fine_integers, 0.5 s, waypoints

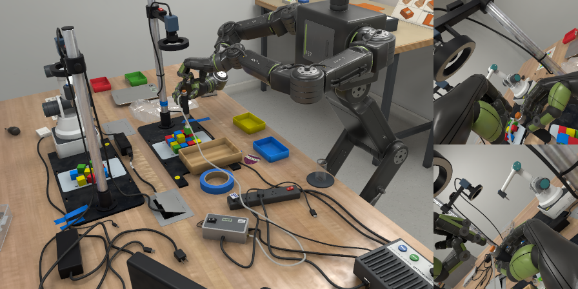R 558 -151 199, 53 85 -2, 85 -52 7, 18, tips 15 28 124, 21 62 125, 4 60 125, -13 59 121, -28 57 109. L 557 -140 251, 49 -26 -83, -54 66 -52, 0, tips 21 -44 80, 17 -48 125, 6 -44 74, -10 -40 66, -22 -39 60. Base. Camera 1064 1195 846, -36 -78 -51, -89 44 -5
55768,-15122,19875,-16087,-9678,-16377,1766,1520,2827,12434,2060,6155,12538,389,6031,12541,-1267,5881,12135,-2798,5693,10936,55701,-13957,25090,-9867,25035,-6157,0,2117,-4396,8024,1713,-4802,12460,584,-4374,7416,-1031,-4024,6629,-2239,-3905,5960,0,0,0

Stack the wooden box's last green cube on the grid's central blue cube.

55791,-15084,18794,-16022,-9721,-16312,298,1461,4324,12027,2069,5594,12416,424,5423,12279,-1199,5779,12146,-2785,5774,10937,55803,-14034,23523,-9811,24937,-6205,0,2150,-4442,8069,1706,-4755,12475,583,-4375,7408,-1034,-4024,6621,-2183,-3827,6011,2,-4,-1
